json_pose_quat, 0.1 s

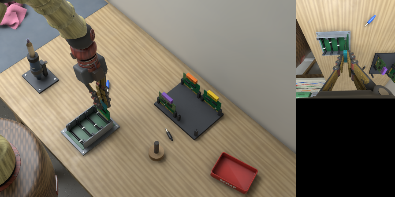R 370 232 119, 14 -24 -96, 82 58 -2, 11. Camera 383 -668 1483, 9 55 -83, 99 -14 1
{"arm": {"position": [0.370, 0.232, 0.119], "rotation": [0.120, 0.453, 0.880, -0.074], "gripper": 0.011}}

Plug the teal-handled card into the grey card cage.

{"arm": {"position": [0.369, 0.232, 0.112], "rotation": [0.131, 0.453, 0.878, -0.081], "gripper": 0.000}}
